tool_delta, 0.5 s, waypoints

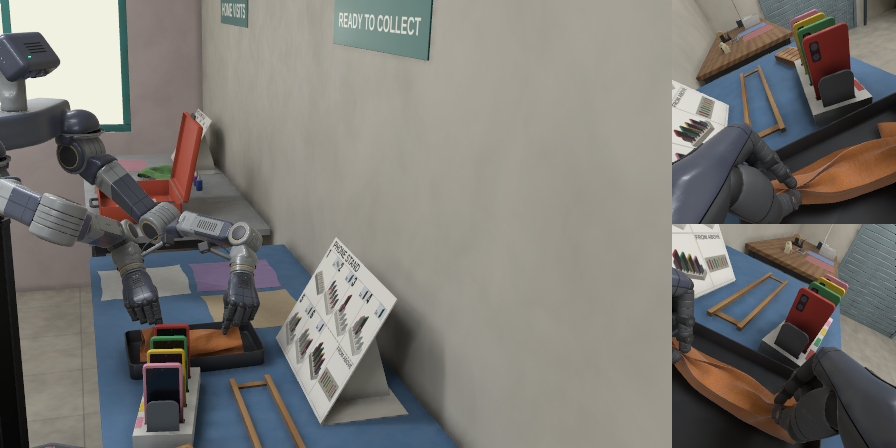R -387 737 1618, 28 96 3, 32 -7 -94, 0, tips 14 40 123, 17 53 125, 7 45 63, -10 43 55, -22 42 50. L -233 752 1644, -24 96 -15, -32 7 95, 1, tips 16 -29 124, 19 -44 123, 6 -45 63, -10 -43 55, -22 -42 51. Base. Camera 820, 1 28 96, 100 -4 0

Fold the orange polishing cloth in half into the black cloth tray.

R493475522507500502500t502514495i502487495m500500500r500500500l500500500 L497517516494500498499t500483495i501512494m500500500r500499500l501500500 B500500500
